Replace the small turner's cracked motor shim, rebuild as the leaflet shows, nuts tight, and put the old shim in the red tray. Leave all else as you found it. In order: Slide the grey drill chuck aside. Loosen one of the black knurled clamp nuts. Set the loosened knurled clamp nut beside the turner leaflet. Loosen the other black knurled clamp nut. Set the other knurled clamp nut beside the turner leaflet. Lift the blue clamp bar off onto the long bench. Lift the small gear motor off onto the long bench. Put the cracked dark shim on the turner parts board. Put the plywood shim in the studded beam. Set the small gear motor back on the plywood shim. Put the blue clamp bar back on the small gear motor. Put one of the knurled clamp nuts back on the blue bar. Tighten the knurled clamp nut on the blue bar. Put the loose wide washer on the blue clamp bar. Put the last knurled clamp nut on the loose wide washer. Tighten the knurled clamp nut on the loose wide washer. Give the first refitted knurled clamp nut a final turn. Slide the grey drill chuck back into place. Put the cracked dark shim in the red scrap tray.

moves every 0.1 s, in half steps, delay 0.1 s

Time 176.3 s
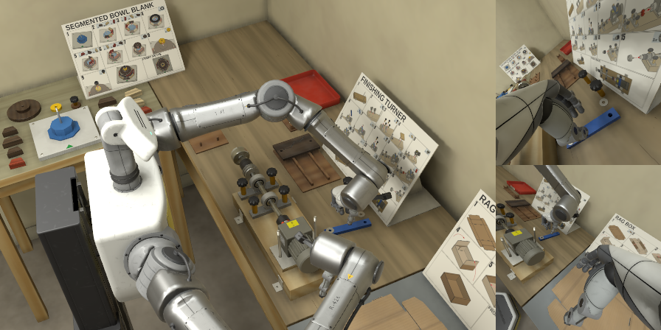C542 R526812491476597506574514565089t510498634i525604636m506604635r488604631e483763393 L543860587500600502526502403035t514475634i526424635m507424635r489457572e494763606

L496498502500500500500
Li500499500
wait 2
L497508501
L497520501
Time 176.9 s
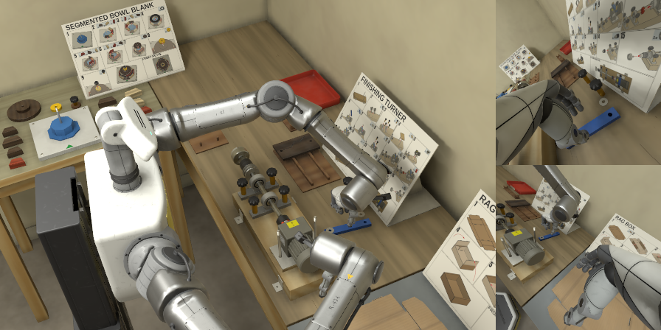C542 R526812491476597506574514565089t510498634i525604636m506604635r488604631e483763393 L543860587499600503526503403038t514476634i526423635m507423635r489457572e494764606

L497530501
L497534501
L499532502
L497528501
